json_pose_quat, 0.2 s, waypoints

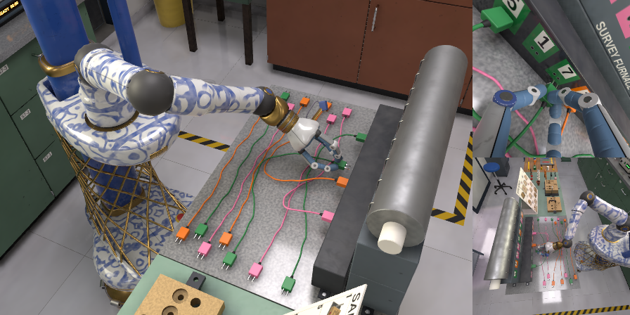R 604 355 854, 78 35 -52, 56 -77 31, 9, tips 0 -16 147, 2 1 140, -12 14 146. Base. Camera 1103 -331 1754, -55 40 -73, 64 77 -6
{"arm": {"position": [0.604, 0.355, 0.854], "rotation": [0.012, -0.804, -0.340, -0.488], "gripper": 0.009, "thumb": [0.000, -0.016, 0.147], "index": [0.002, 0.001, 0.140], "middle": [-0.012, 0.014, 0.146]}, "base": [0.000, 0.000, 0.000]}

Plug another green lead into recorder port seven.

{"arm": {"position": [0.606, 0.359, 0.853], "rotation": [0.020, -0.800, -0.336, -0.497], "gripper": 0.000, "thumb": [0.000, 0.001, 0.137], "index": [-0.006, -0.004, 0.134], "middle": [0.007, -0.004, 0.132]}}
